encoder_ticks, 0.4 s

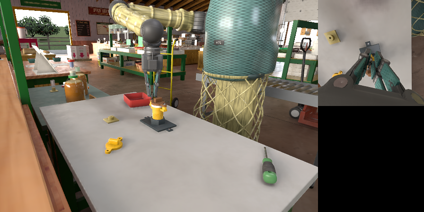R joints 97 29 74 103 -88 -76 -156, 713 -10 126, 0 0 -100, -75 66 0, 12. Torso joints 703. Camera 1274 556 331, -69 -65 -32, -69 73 2
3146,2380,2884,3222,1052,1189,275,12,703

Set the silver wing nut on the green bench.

3153,2382,2885,3224,1059,1186,278,9,703
